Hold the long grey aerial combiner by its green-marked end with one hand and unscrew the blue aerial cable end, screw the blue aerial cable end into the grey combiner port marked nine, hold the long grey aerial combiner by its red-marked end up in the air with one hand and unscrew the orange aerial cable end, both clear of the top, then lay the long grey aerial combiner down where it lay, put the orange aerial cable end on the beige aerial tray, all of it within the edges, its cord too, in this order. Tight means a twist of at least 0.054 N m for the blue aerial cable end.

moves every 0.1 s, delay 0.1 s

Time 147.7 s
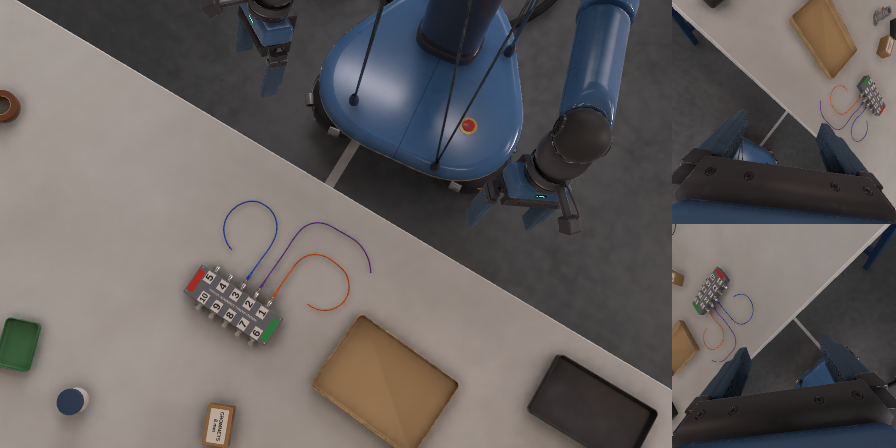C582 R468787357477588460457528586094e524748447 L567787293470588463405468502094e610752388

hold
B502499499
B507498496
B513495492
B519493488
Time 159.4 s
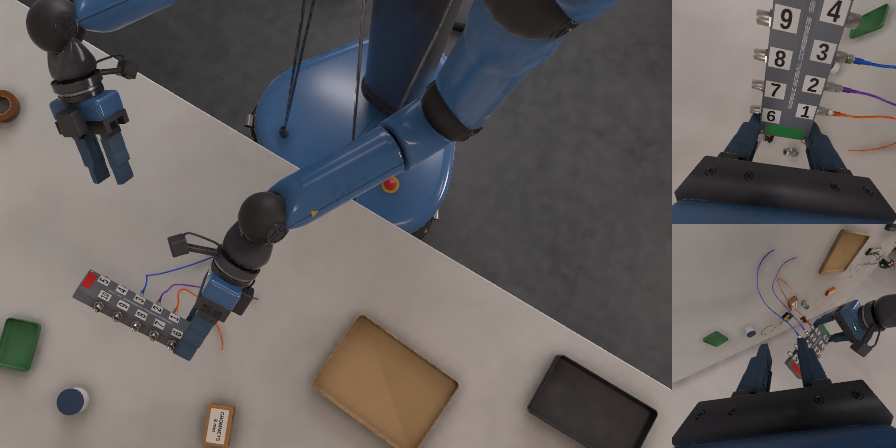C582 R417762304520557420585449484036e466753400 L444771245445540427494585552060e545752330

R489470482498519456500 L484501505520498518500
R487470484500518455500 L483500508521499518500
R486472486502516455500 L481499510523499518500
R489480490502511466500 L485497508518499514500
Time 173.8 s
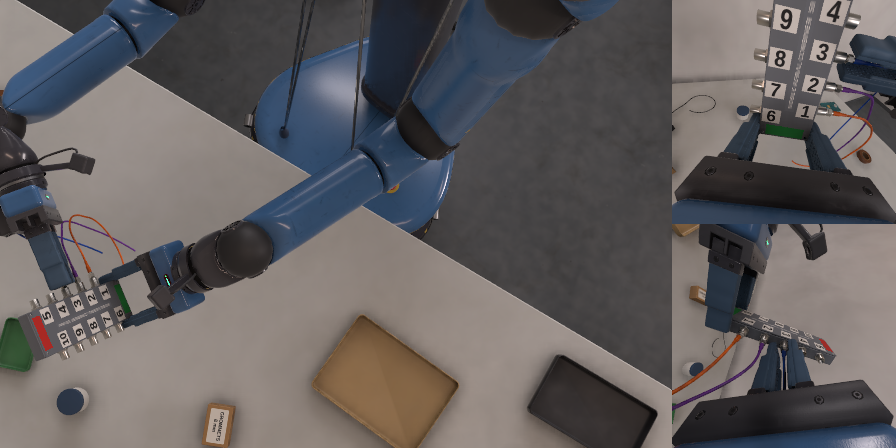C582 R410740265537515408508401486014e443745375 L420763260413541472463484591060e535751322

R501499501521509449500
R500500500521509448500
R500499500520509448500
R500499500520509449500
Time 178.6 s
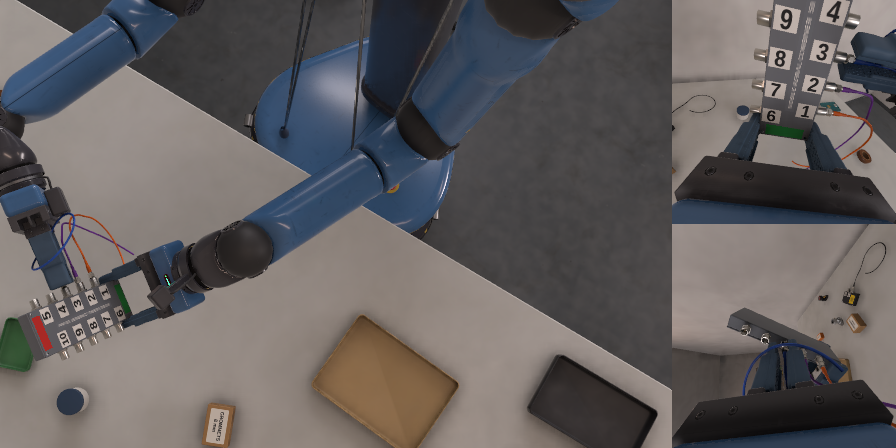C582 R410740265537517409476597508014e442745375 L420763260413541472463484591060e535751322

hold
hold
hold
hold
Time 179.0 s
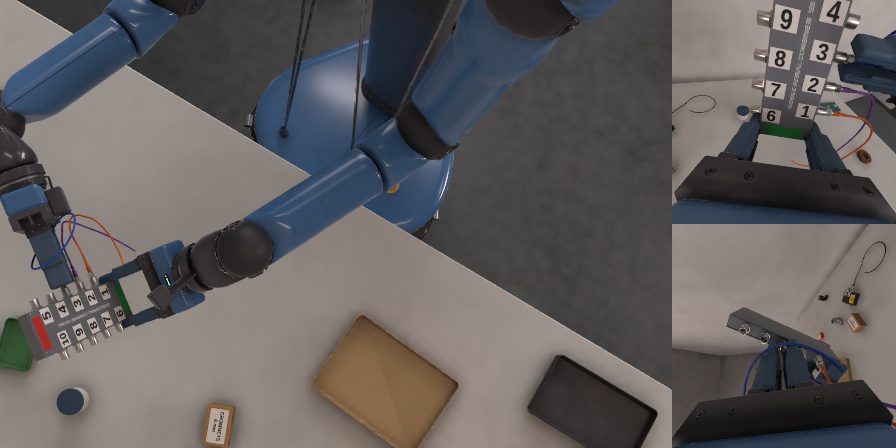C582 R410740265537517409476597509014e442745375 L420763260413541472463484591060e535751322

hold
hold
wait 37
R500499500501501496500
R500499500509504478500
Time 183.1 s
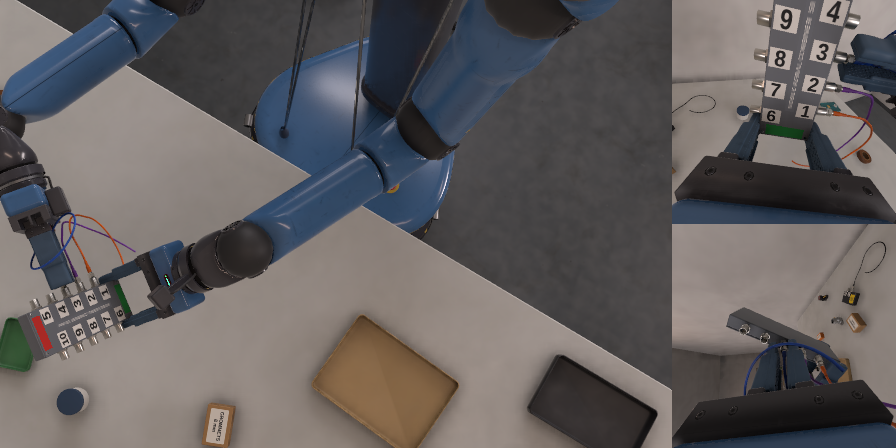C582 R410740265537517409476597509014e442745375 L420763260413541472463484591060e535751322

R501500501517507459500
R501500501520509450500
R500499501520509448500
R500499500520509449500
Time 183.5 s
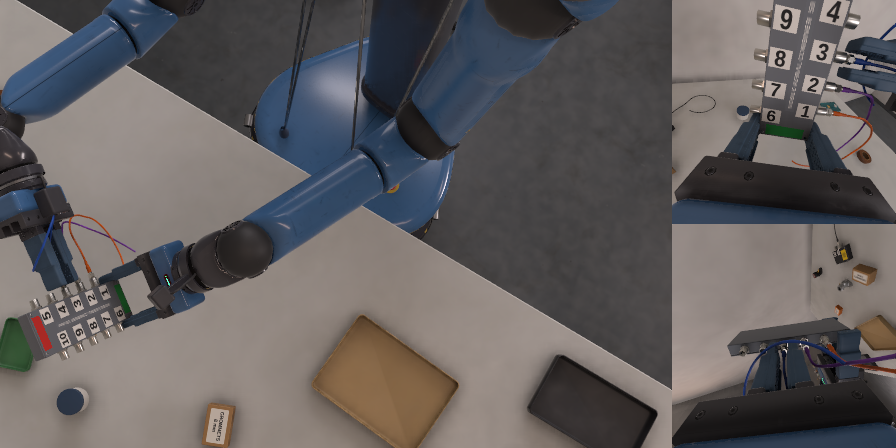C582 R410740265537517409539586532014e442745375 L420763260413541472463484591060e535751322

R501499500521509449500
R501499501521509448500
R500500501521509449500
R500500500521509449500
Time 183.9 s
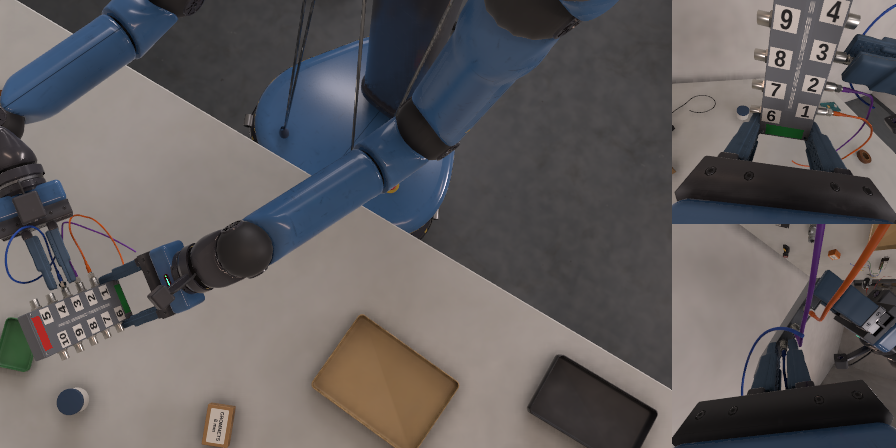C582 R410740265538516409589519540014e442745375 L420763260413541472463484591060e535751322

R501499500521509449500
R501499500521509448500
R500499501520509448500
R500499501520509449500
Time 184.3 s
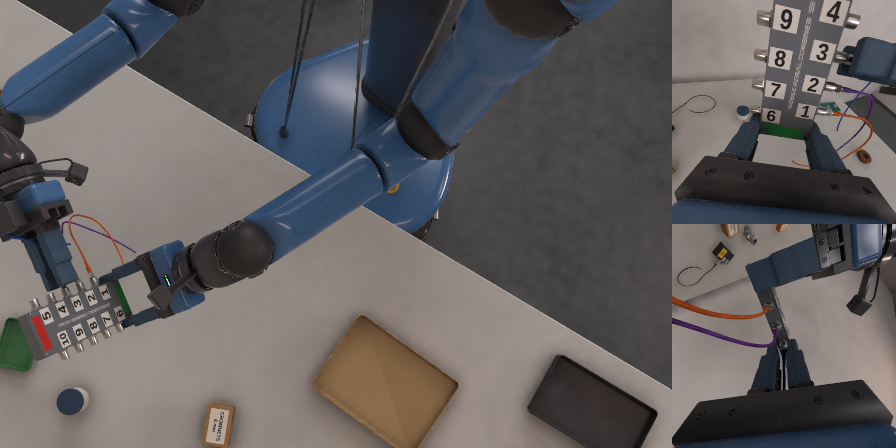C582 R410740265538516409576438521014e442745375 L420763260413541472463484591060e535751322

R500500500521509449500
R501499500521509448500
R501499501521510448500
R500500501521510448500
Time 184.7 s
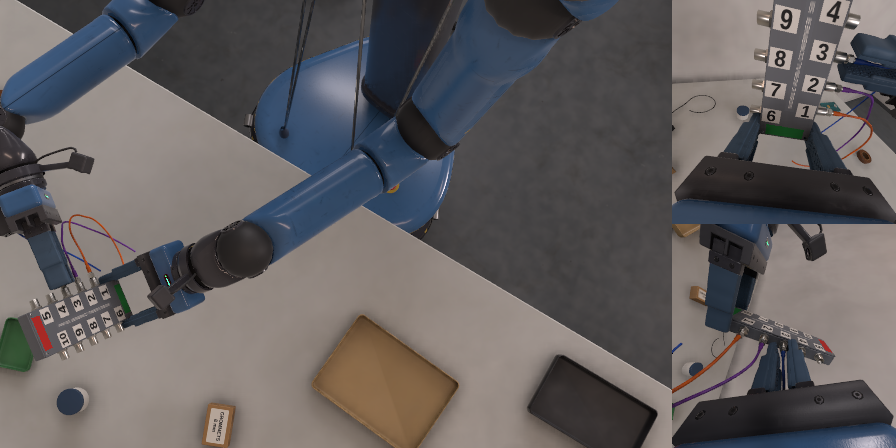C582 R410740265537516409508401486014e442745375 L420763260413541472463484591060e535751322

R500500500520509448500
R500499500520509449500
R500499500521509449500
R501499501521509448500
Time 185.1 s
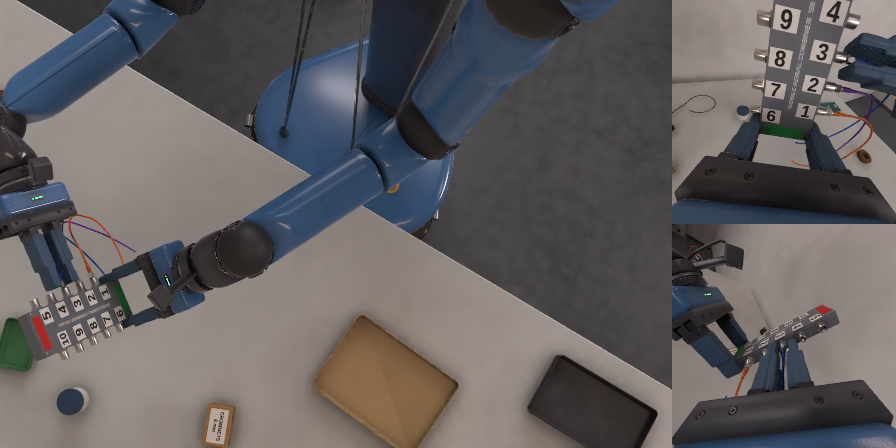C582 R410740265536516408434435463014e443745375 L420763260413541472463484591060e535751322

R501500501520509448500
R500500500520509449500
R500499500519509453486
R501499501512506471500
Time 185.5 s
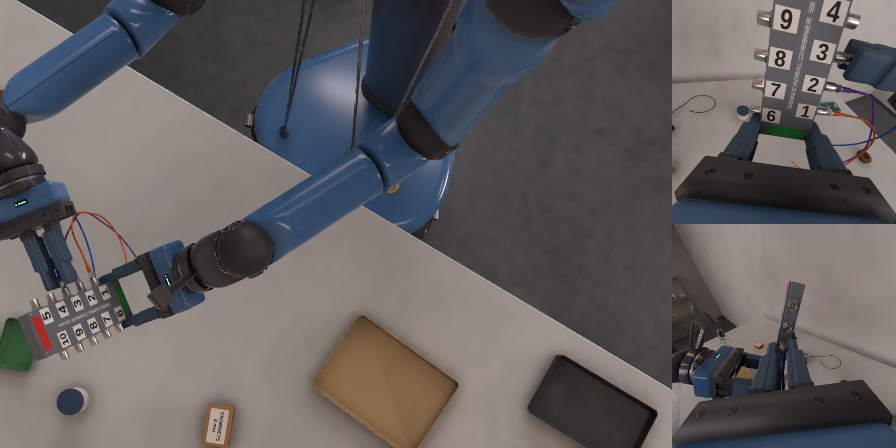C582 R410740265536516408407514466014e443745375 L420763260413541472463484591060e535751322

R501500501504502490500
hold
hold
hold
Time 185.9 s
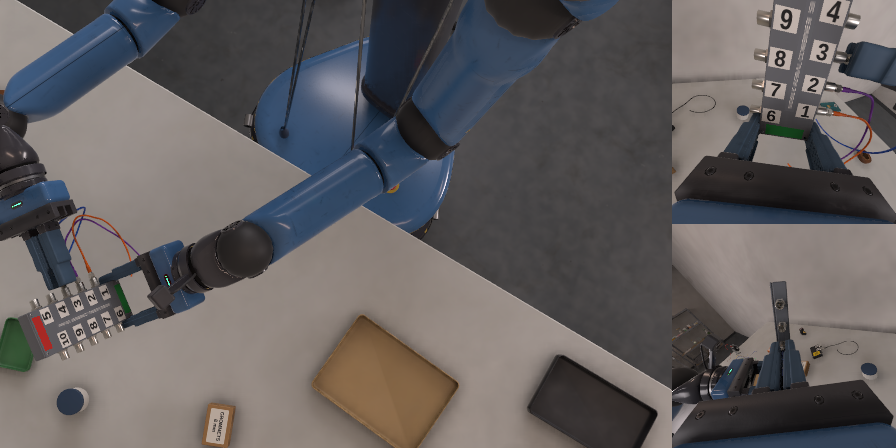C582 R410740265536516408410532470007e443746376 L420763260413541472463484591060e535751322

hold
hold
hold
hold
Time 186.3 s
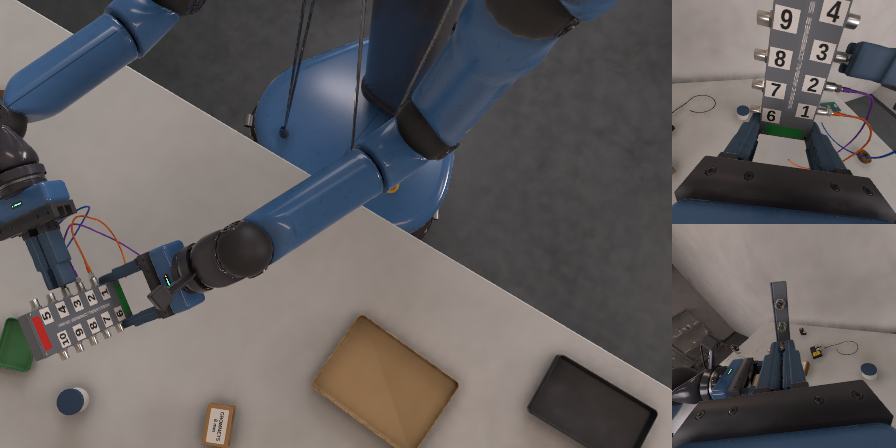C582 R410740265536516408410532470007e443746376 L420763260413541472463484591060e535751322

hold
hold
R500499500491496522500
R500499500482492544500
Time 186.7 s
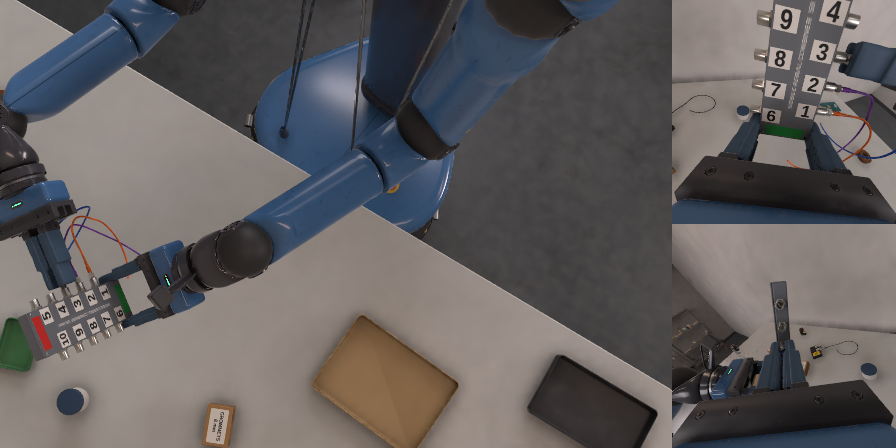C582 R410740265536516408409527469007e443746376 L420763260413541472463484591060e535751322

R500499501480491551500
R500499501480491552500
R501499500479491552500
R501499500479491552500
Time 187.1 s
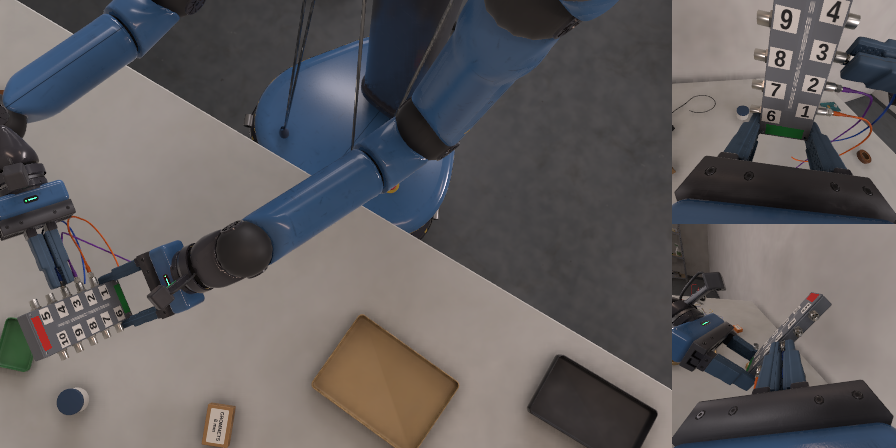C582 R410740265536516408426446461007e443745376 L420763260413541472463484591060e535750322

R500499500479491552500
R500499501480491551500
R500499501480491551500
R500499500479491552500
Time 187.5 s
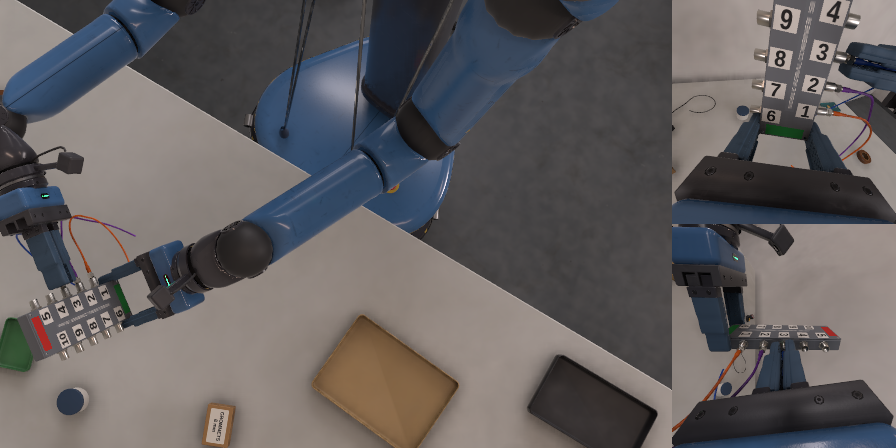C582 R410740265537516408485404477007e443745375 L420763260413541472463484591060e535750322

R500499500479491552500
R500499500479491552500
R500499501479491552500
R500499501479491551500
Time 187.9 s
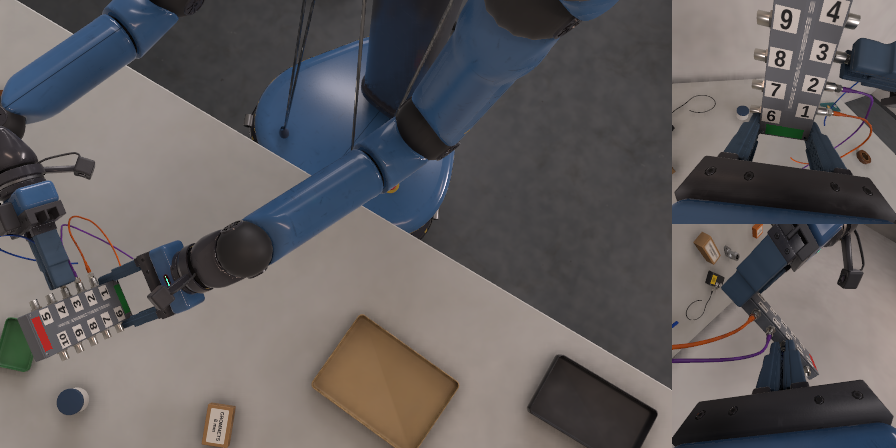C582 R410740265537516409561421511007e442745375 L420763260413541472463484591060e535750322

R500499500480491551500
R500499500480491552500
R501499501479491552500
R501499501479491552500
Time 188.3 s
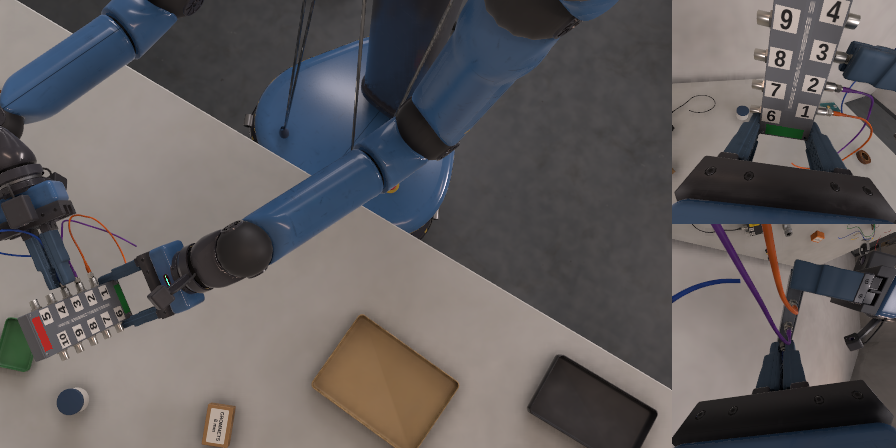C582 R410740265538517409592506539007e442745375 L420763260413541472463483591060e535751322

R501499500479491551500
R500499500479491551500
R500499501479491552500
R500499501479491552500
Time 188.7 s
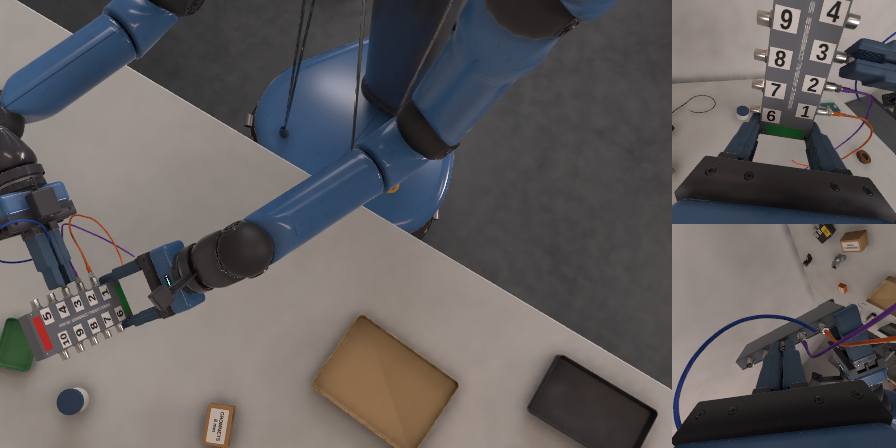C582 R410740265537517409558572537007e442745375 L420763260413541472463484591060e536751322

R500500500479491551500
R500500500481491548510
R500499501488495530507
hold
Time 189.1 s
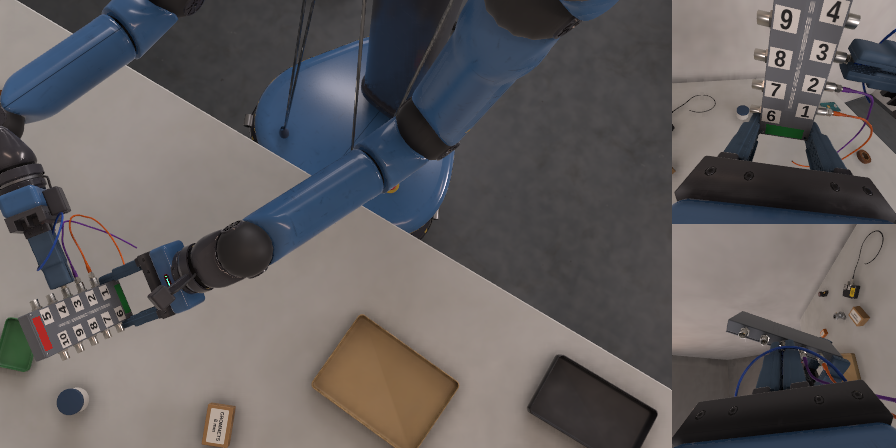C582 R410740265537517409479597510007e442745375 L420763260413541472463484591060e535751322

hold
R501499500500500500500
hold
R501500500502501496500
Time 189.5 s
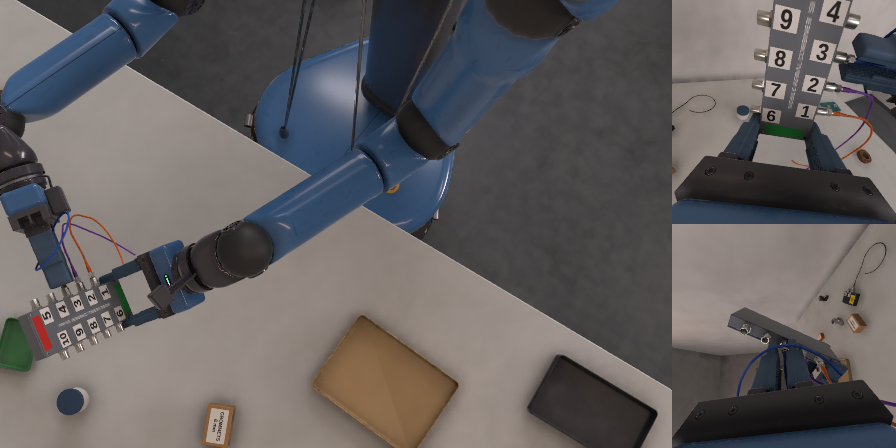C582 R410740265537517409476597508014e442745375 L420763260413541472463484591060e535751322

R500500501509504478500
R500500501516507458500
R500499500520509450500
R501499500521509449500
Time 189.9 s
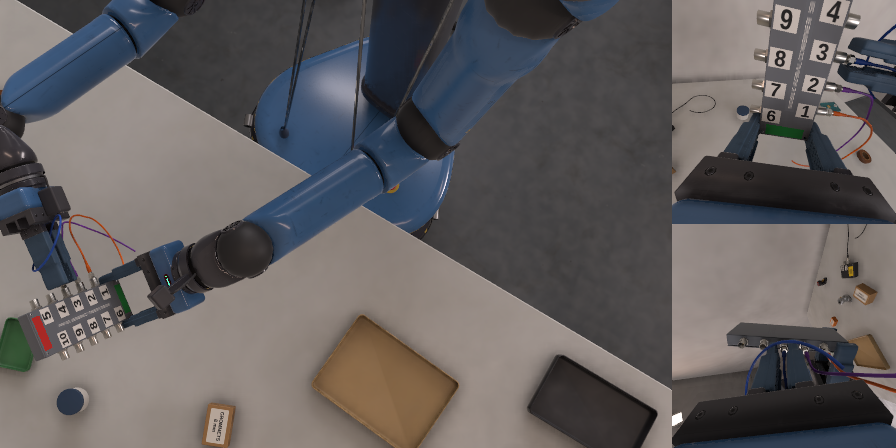C582 R410740265537517409510597522014e442745375 L420763260413541472463484591060e535751322

R501499501521509449500
R501500501521509448500
R500499500520509448500
R500499500520509449500
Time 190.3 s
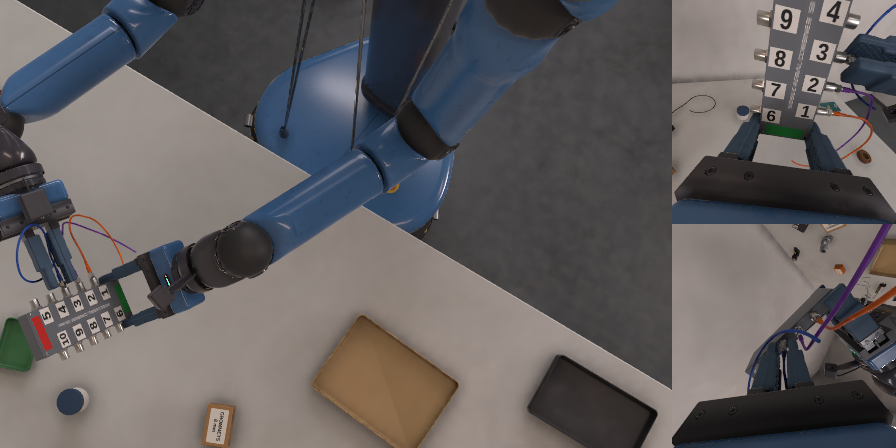C582 R410740265538517409577549541014e442745375 L420763260413541472463484591060e535751322

R500499501521509449500
R501500501521509448500
R501500500521509448500
R501499500521509448500
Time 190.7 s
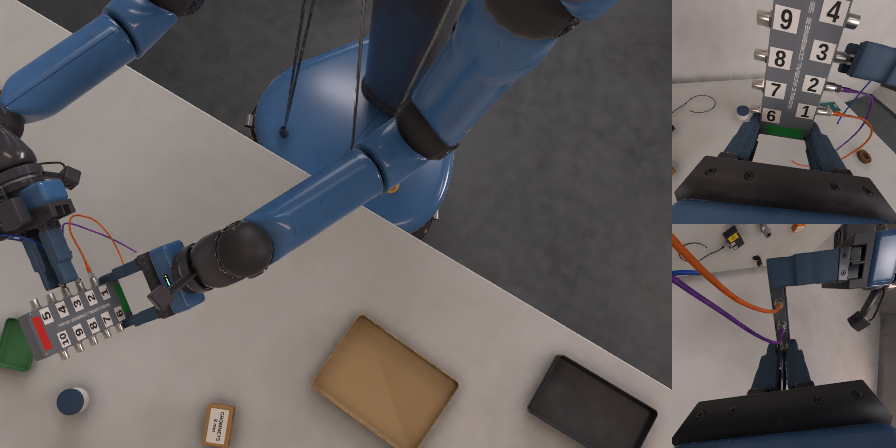C582 R410740265538516409586456528014e442745375 L420763260413541472463484591060e535751322

R500499501521509449500
R500500501520509449500
R500499500520509448500
R501499500521509448500
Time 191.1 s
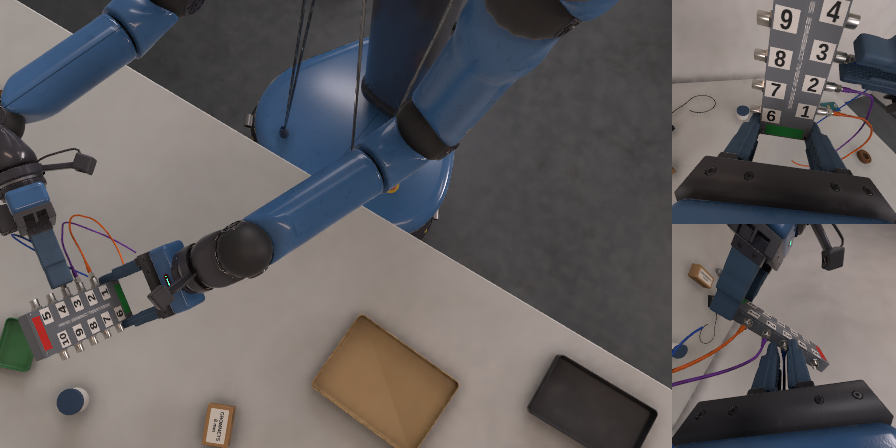C582 R410740265537515409528404495014e442745375 L420763260413541472463484591060e535751322

R501499500521509449500
R500500501521509449500
R500499501521510448500
R500499500521510448500
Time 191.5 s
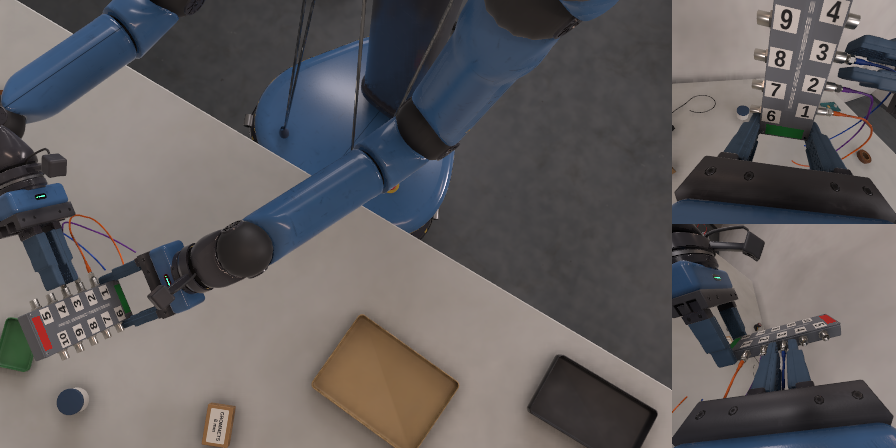C582 R410740265537516408450420466014e442745375 L420763260413541472463484591060e535751322

R501500500520509449500
R500500501520509449500
R500500501521509448500
R500499500519509452486
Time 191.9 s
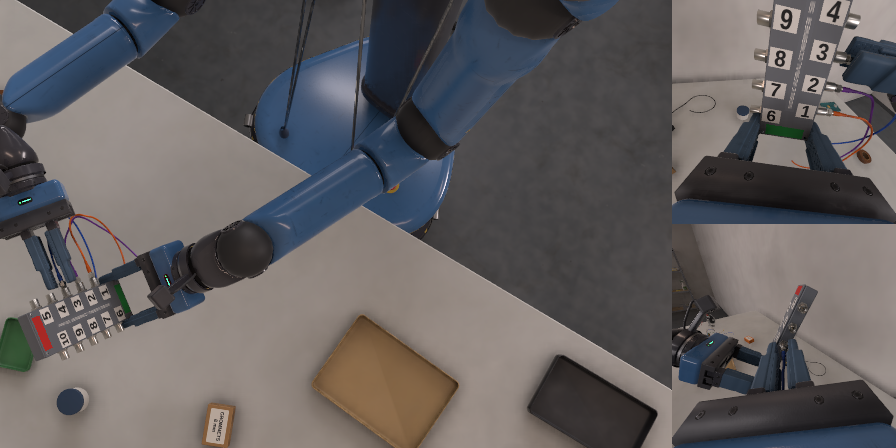C582 R410740265536516408410482461014e443745376 L420763260413541472463484591060e535751322

R501499500512506471500
R501499501504502490500
hold
hold
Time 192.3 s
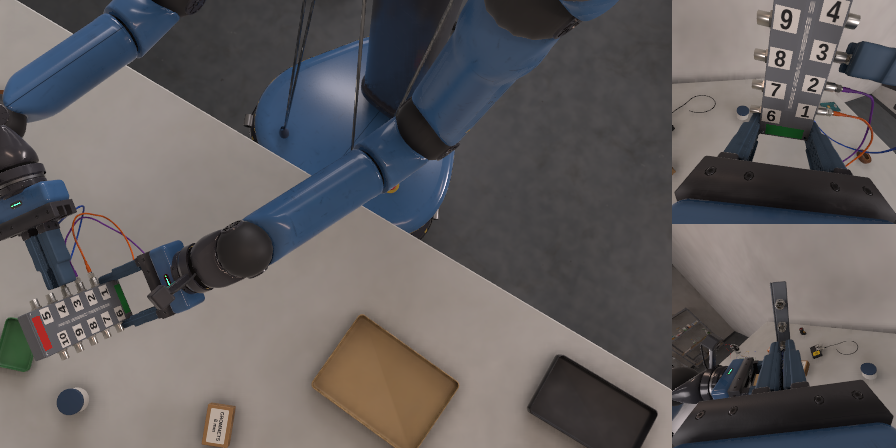C582 R410740265536517408410532470007e443746376 L420763260413541472463484591060e535751322

hold
hold
hold
hold
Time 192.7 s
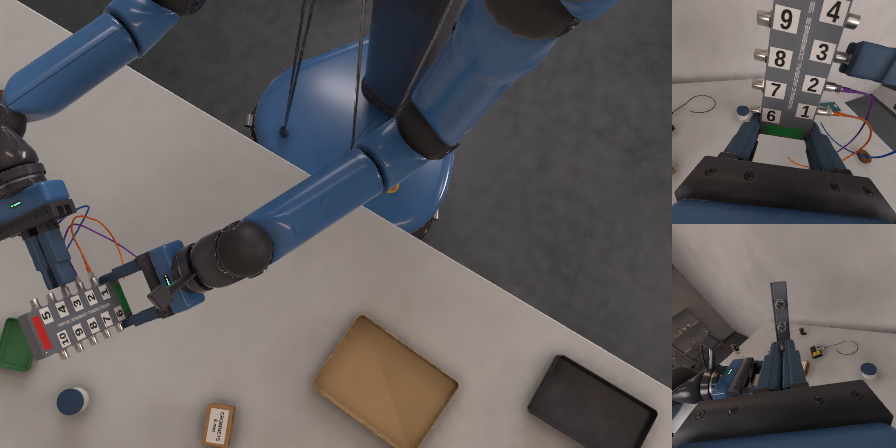C582 R410740265536517408410532470007e443746376 L420763260413541472463484591060e535751322

hold
L500498500500500501500
hold
R500500500494497516500
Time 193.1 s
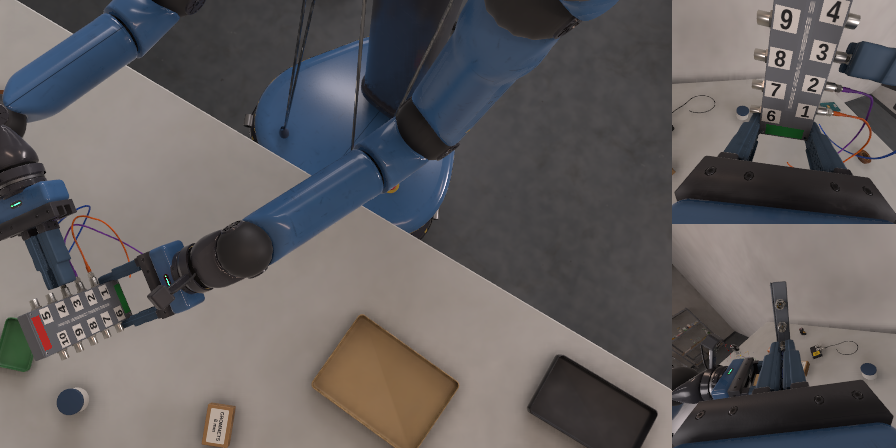C582 R410740265536516408410532470007e443746376 L420763260413541472463484591060e535751322

R501500500485493538500 L501499501
R501500501480491549500
R500499501479491551500
R500499501480491551500
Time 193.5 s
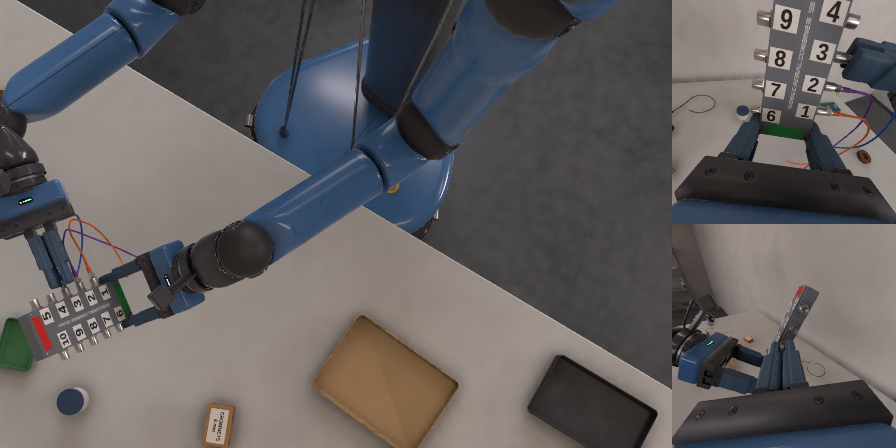C582 R410740265536516408410481461007e443746376 L420763260413541472463484591060e535751322

R500499500480491552500
R500499500479491552500
R500499500479491551500
R500499500479491551500
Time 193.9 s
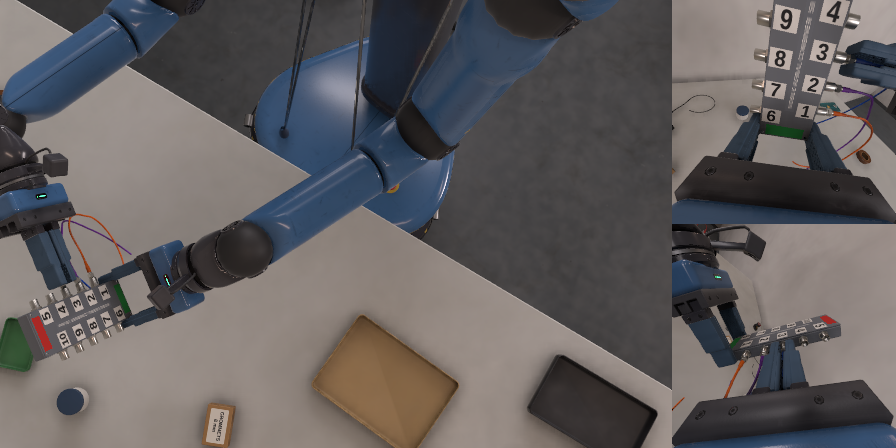C582 R410740265537516408469409472007e443745375 L420763260413541472463484591060e535751322

R500499501479491552500
R500499501479491552500
R500499500479491552500
R500499500479491552500
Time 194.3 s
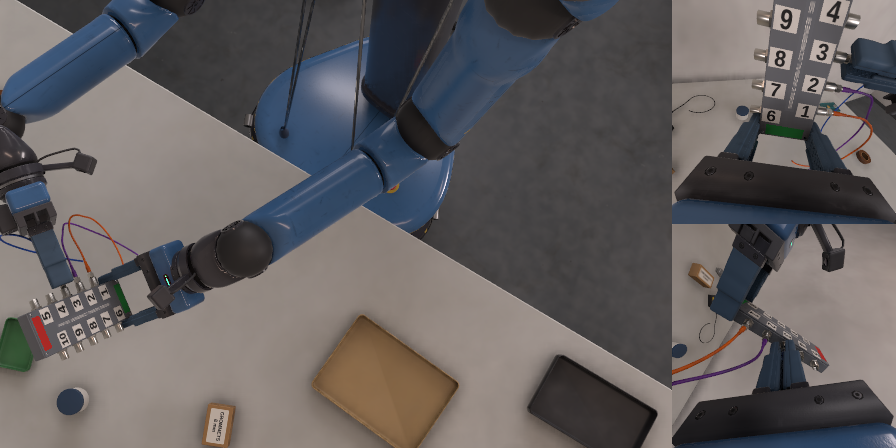C582 R410740265538516409547412504007e442745375 L420763260413541472463483591060e535751322

R500499500479491552500
R500499501479491551500
R500499501479491551500
R500499501479491552500
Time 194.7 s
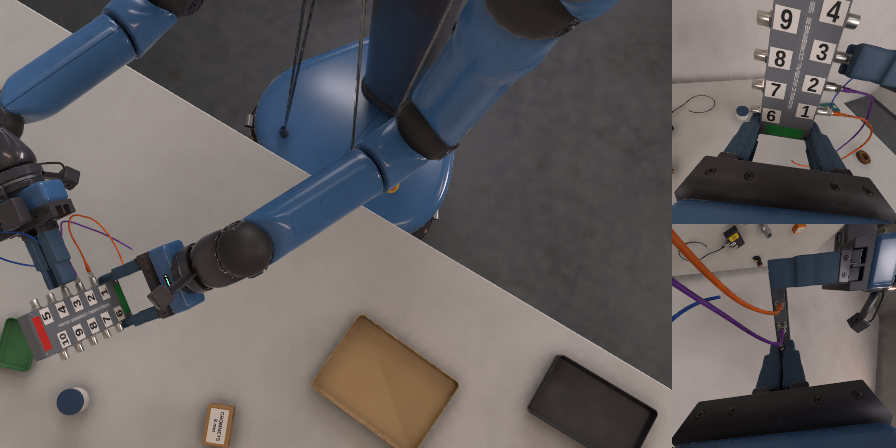C582 R410740265538516409591478534007e442745375 L420763260413541472463483591060e535751322

R500499500479491552500
R500499500479491551500 L501499500
R500499500479491551500
R500499501479491551500
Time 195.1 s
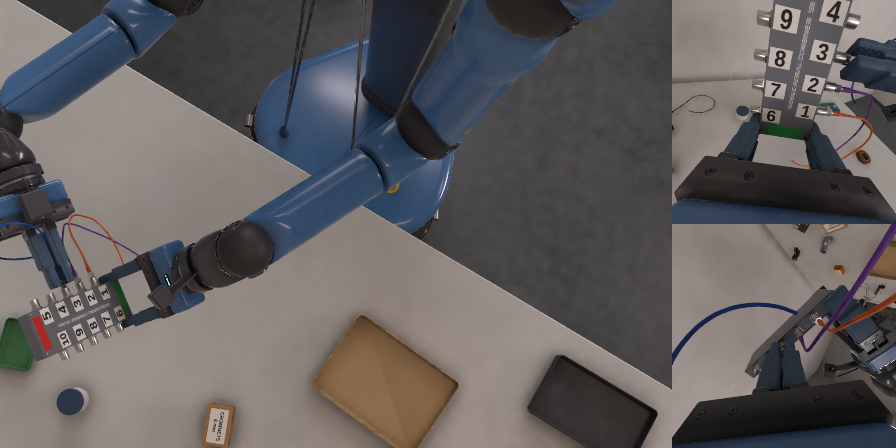C582 R410740265538517409570559540007e442745375 L420763260413541472463483591060e535751322

R501499501479491552500
R501499501479491552500
R500499501479491551510
R500500501485494536507
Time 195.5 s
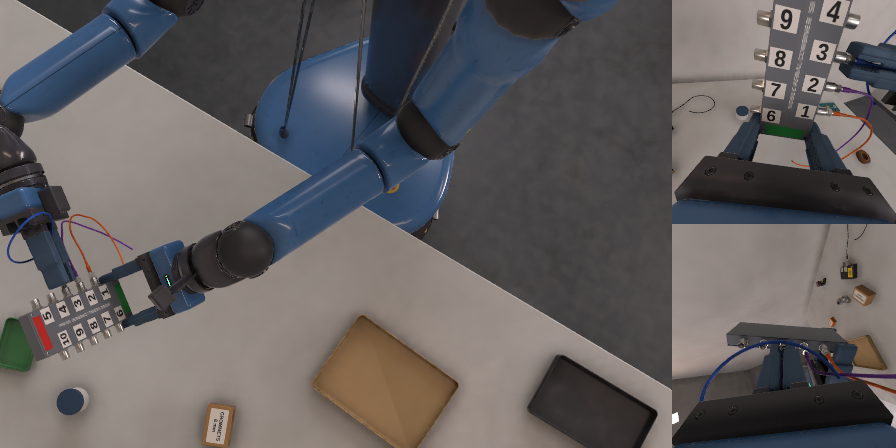C582 R410740265537518409508597522007e442745375 L420763260413541472463483591060e536751322

R500500500494498514500
hold
hold
R500499501500500500500
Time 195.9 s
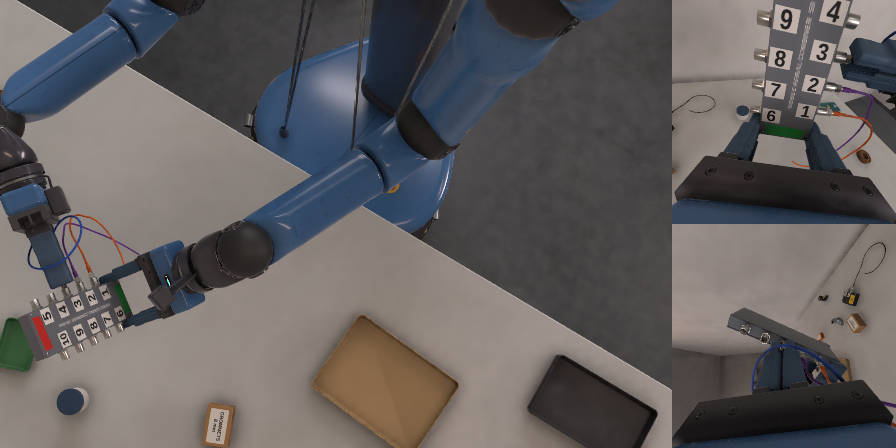C582 R410740265537517409476597508007e442745375 L420763260413541472463484591060e535751322

hold
hold
R501500500500500499500
R501500500506503484500
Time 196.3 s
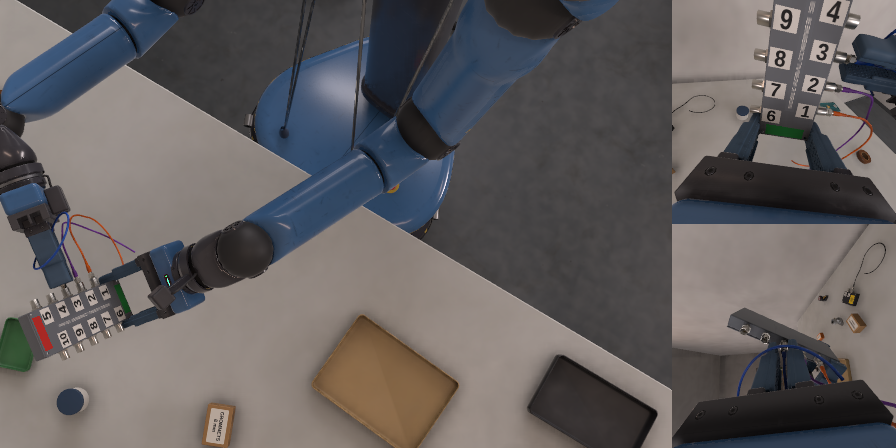C582 R410740265537517409476597508014e442745375 L420763260413541472463484591060e535751322

R501499501515507463500
R500499501520508452500
R500500500521509449500
R501499500521509448500
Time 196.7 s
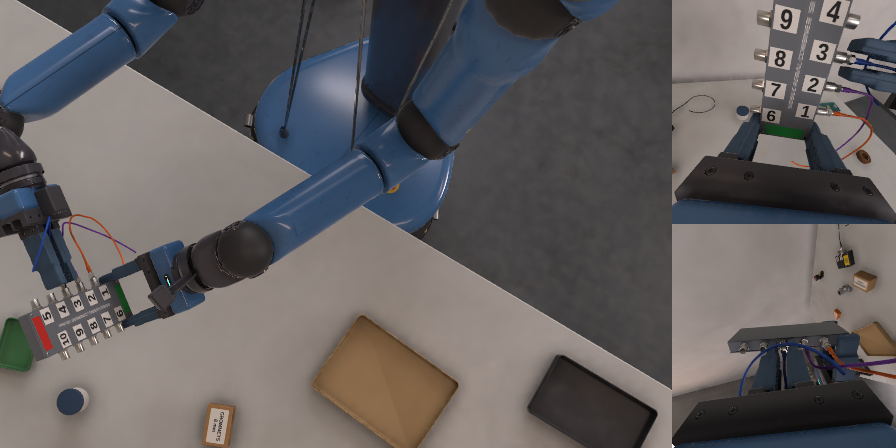C582 R410740265537517409533589530014e442745375 L420763260413541472463484591060e535751322

R501499501520509448500
R500499501521509448500
R501500501521509449500
R501500500521509449500
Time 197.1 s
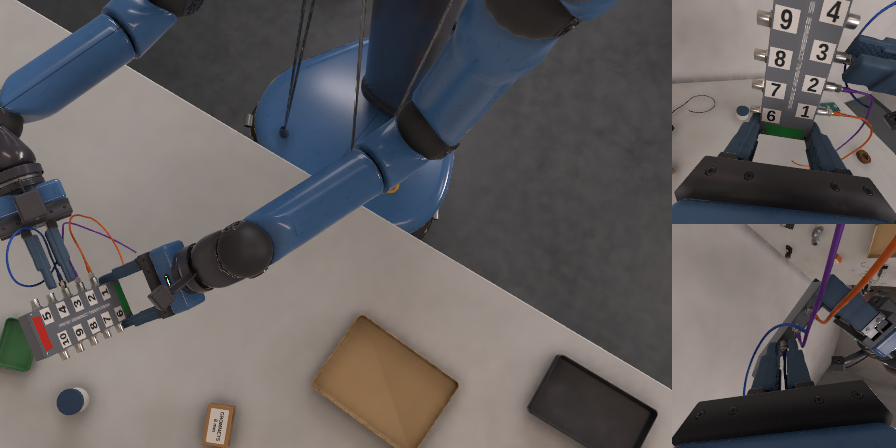C582 R410740265538517409588525541014e442745375 L420763260413541472463484591060e535751322

R501500500521509448500
R500499500521509448500
R500499501521510449500
R500499501520510449500
